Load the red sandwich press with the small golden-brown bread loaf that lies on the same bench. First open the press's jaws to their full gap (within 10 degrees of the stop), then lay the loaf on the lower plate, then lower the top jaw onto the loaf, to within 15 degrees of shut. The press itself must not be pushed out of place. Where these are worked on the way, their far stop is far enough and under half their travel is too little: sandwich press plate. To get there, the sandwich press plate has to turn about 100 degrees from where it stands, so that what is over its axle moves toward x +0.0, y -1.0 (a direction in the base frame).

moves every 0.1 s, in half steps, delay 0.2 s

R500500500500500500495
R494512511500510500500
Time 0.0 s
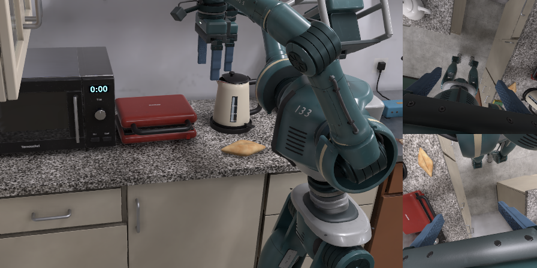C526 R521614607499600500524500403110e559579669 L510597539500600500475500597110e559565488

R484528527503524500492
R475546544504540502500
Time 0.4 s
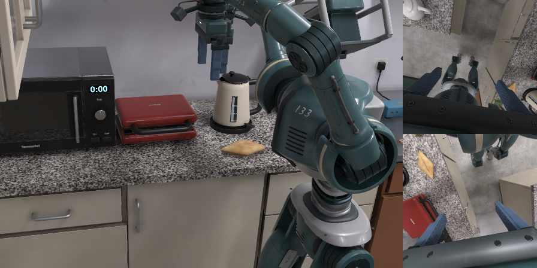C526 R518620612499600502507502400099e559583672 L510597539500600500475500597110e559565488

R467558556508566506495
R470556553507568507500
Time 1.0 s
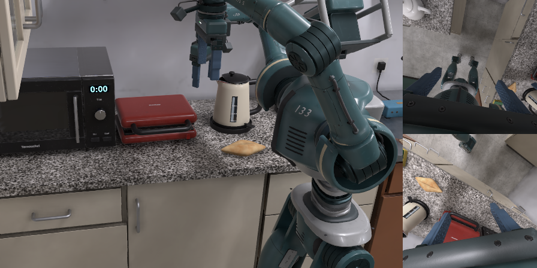C526 R509638629497599510441506419081e561592678 L510597539500600500475500597110e559565488

R473548545506568513495
R473546545506566513500
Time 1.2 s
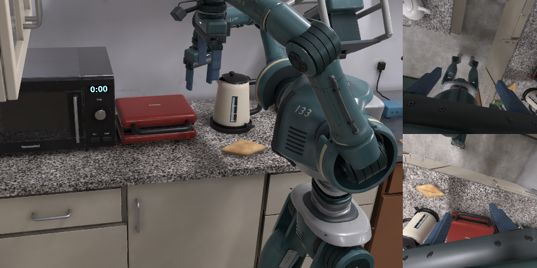C526 R506643634496599513422505438076e562592679 L510597539500600500475500597110e559565488

R475546544505566514494
R473546545503568516500
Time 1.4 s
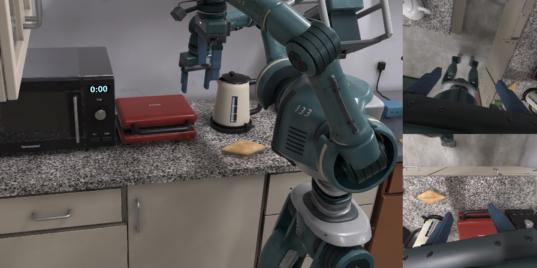C526 R503649639495599517408502460071e563593679 L510597539500600500475500597110e559564488

R473546545505568517495
R473548545505566517500
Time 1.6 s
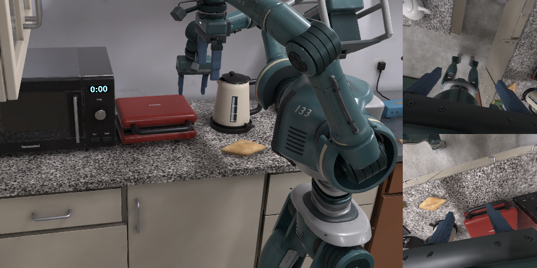C526 R500655646494598520401496491065e563592679 L510597539500600500475500597110e559564488

R475548544505566517494
R473550545503566519500
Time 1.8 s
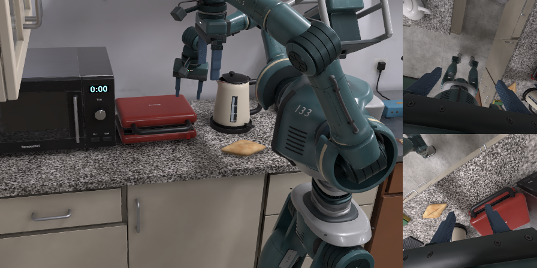C526 R497659649493597523401491510060e563592679 L510597539500600500475500597110e559564488

R472554546503566521494
R473558548503566521500
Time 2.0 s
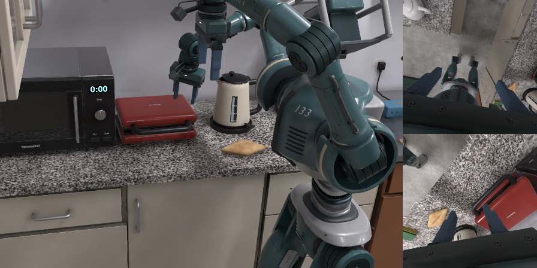C526 R495665654493596526407484534054e561592678 L510597539500600500475500597110e559564488

R473560548501564523500
R473564548503564524500
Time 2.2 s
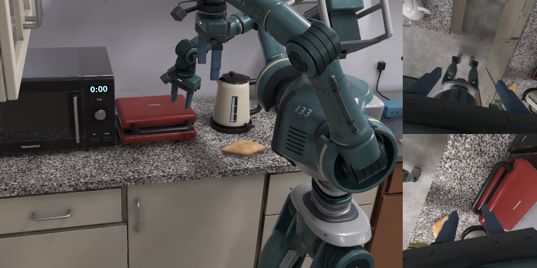C526 R492671660492595529421476556048e559593678 L510597539500600500475500597110e559564488

R474570547503562524500
R478570541502552520500
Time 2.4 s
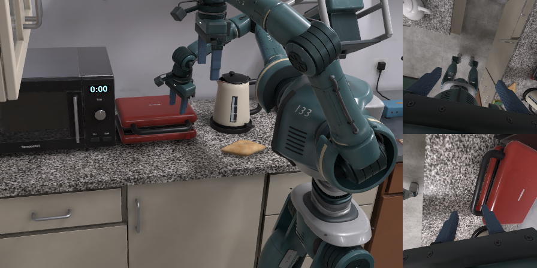C526 R489678665491595531439470573048e556595679 L510597539500600500475500597110e559564488

R485560532500540516500
R493538517501524510500
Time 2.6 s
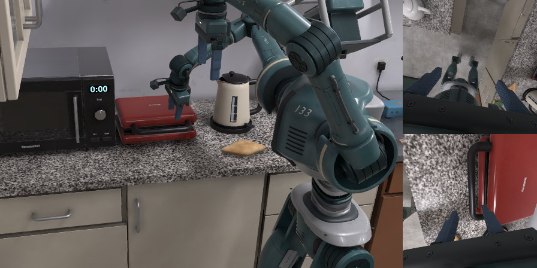C526 R485688671490593535464464586048e551602681 L510597539500600500475500597110e559564488

R498514504
hold
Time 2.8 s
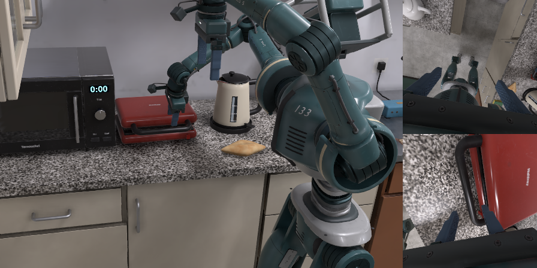C526 R485692673490593536473463589048e550604682 L510597539500600500475500597110e559564488

hold
R500504503
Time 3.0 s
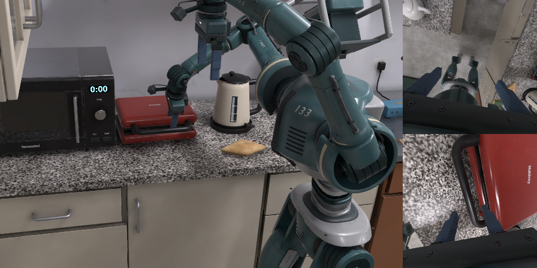C526 R485693674490593536475463589048e550606682 L510597539500600500475500597110e559564488

R498524510
R496548517
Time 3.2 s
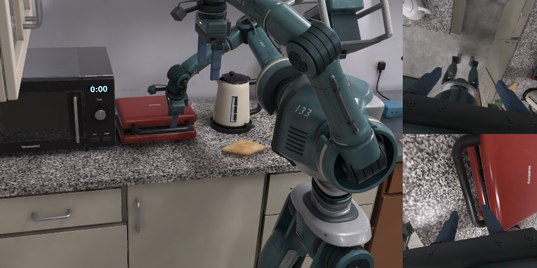C526 R485693674490593536475463589048e550606682 L510597539500600500475500597110e559564488

R494564521
R494566521500498500500
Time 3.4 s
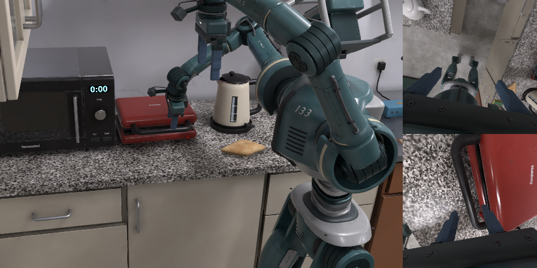C526 R484697675490593536474463589048e549607682 L510597539500600500475500597110e559564488

R495550515
R498530510501500501471
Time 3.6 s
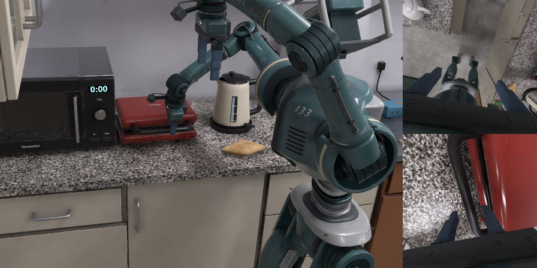C526 R484704677490593536474463589048e548612684 L510597539500600500475500597110e559564488

R498514504
hold
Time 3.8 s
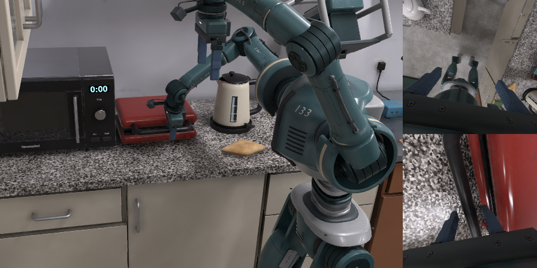C526 R483709679490593536474463589047e547617684 L510597539500600500475500597110e559564488

R500500500
hold
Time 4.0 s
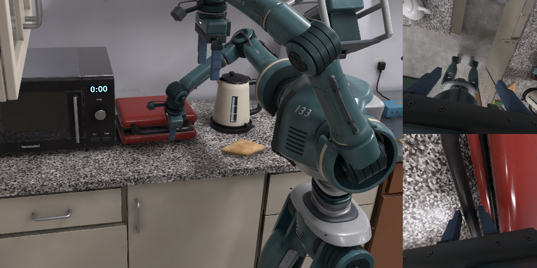C526 R483710679490592537474462589029e547619685 L510597539500600500475500597110e559564488

R502502493497500500500
hold
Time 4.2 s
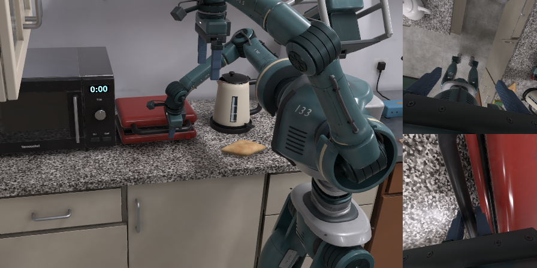C526 R483710680489592537474461589022e547619685 L510597540500600500475500597110e559564488

hold
R502484496501500501500
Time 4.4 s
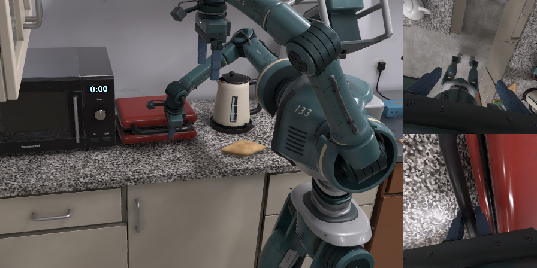C526 R483710680489592537474462589022e547618685 L510597539500600500475500597110e559564488

R501464499505500503500
R500436506511502504500
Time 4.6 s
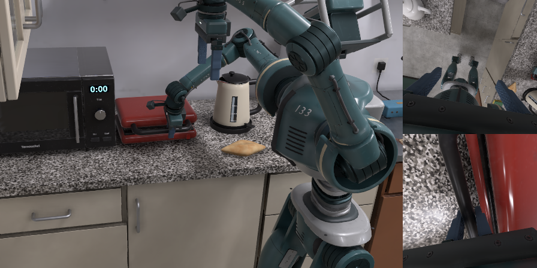C526 R483710680489592537473462588022e547618685 L510597540500600500475500597110e559564488

R498416513515502505500
R493402522519502507500
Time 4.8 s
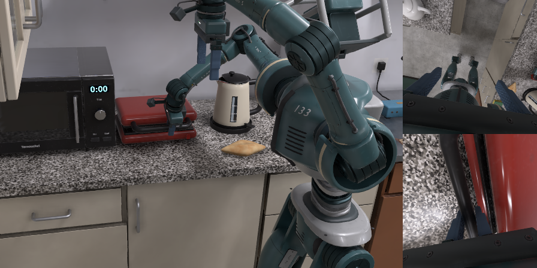C526 R483705680488591539473459587022e547615684 L510597540500600500475500597110e559565488

R491398532521502506507
R487396543522502507500
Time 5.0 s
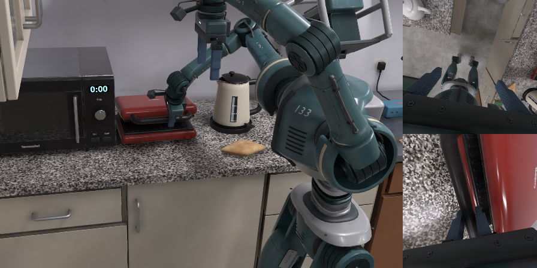C526 R482696682486589544474454585022e548608683 L510597539500600500475500597110e559565488

R485400553522502507500e517442477
R482404561524502509500
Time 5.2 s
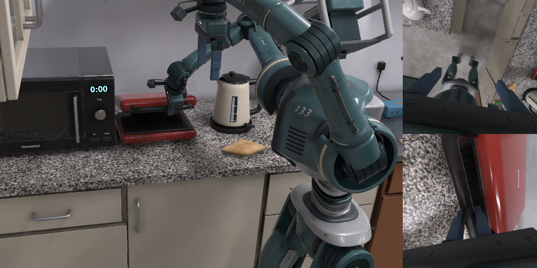C526 R481684685485585550475447581022e550601681 L510597539500600500475500597110e559564488

R480408568524504509500
R478416575522504507500
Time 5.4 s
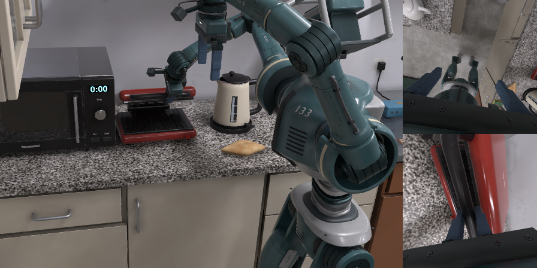C526 R480674690482580557476441577022e553595678 L510597539500600500475500597110e559564488

R477420579522502507500
R475428583522502507500
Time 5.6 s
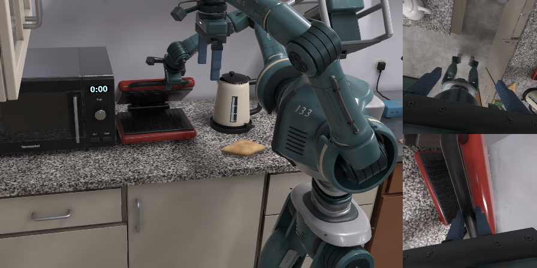C526 R478664697480575563478434572022e555591676 L510597539500600500475500597110e559564488

R473430588522502507500
R472438592522502507500
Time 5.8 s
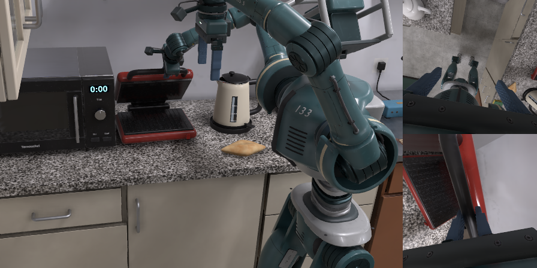C526 R475655706479570569480428567022e556588675 L510597539500600500475500597110e559564488

R472444595524502509500
R472454595522502507500
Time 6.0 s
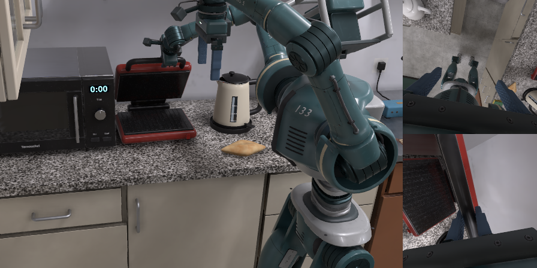C526 R473648715477564574481423561022e556587675 L510597539500600500475500597110e559564488

R470460596521502508500
R470468599521502508500
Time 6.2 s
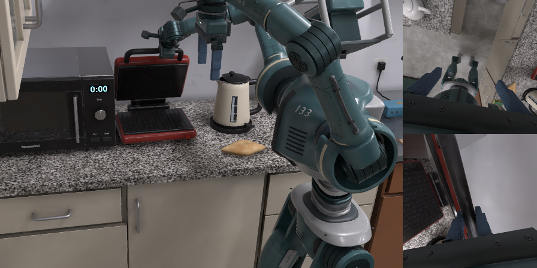C526 R470642726476556579483417554022e555588675 L510597539500600500475500597110e559564488

R468476600521502508500
R469484597521502508500
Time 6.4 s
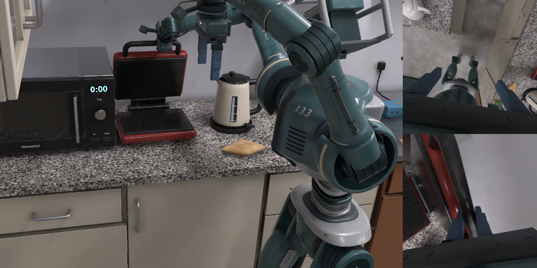C526 R466638737475550583485413548022e552590675 L510597539500600500475500597110e559564488

R469490594521502508500
R474498582518502508500
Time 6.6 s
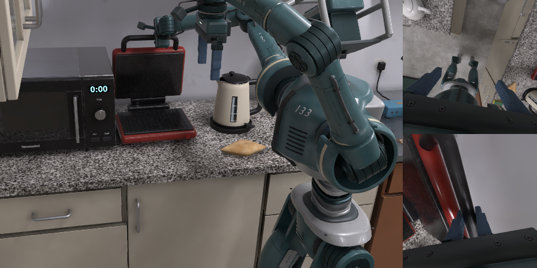C526 R463635748474543587487410541022e548594676 L510597539500600500475500597110e559564488

R479502567515502505500
R484502549512500505500
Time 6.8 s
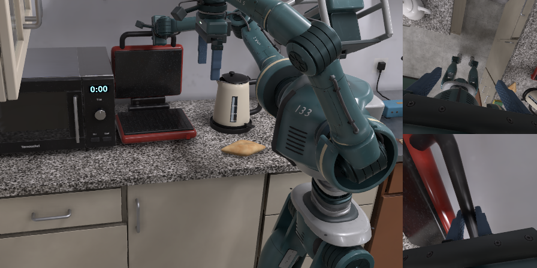C526 R460634758473536590489407534022e543599677 L510597539500600500475500597110e559564488

R490502531507500505524
R496500514
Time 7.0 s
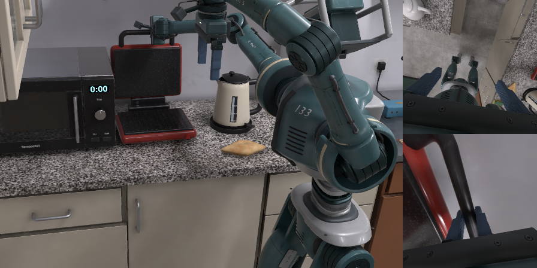C526 R458635765473531591490405529022e537604677 L510597539500600500475500597110e559564488

R499502501
hold
